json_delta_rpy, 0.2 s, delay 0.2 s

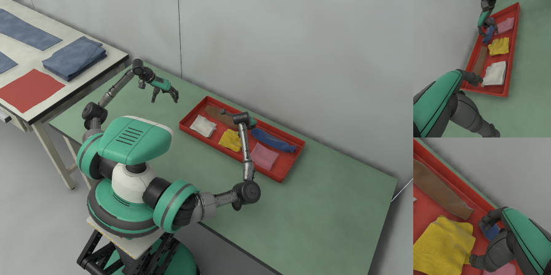R 680 -162 91, 1 0 -100, 100 8 1, 57, tips 15 11 124, 24 83 125, 6 83 125, -10 40 66, -22 39 60. L 526 219 212, 0 0 -100, -64 77 0, 96, tips 15 11 123, 24 -104 125, 6 -104 126, -10 -40 66, -21 -39 60. Base. Camera -328 -590 1274, 55 36 -76, 57 -82 3

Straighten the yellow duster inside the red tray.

{"right": {"position": {"x": 0.8, "y": 0.2, "z": -12.1}, "grip": 0.60}}
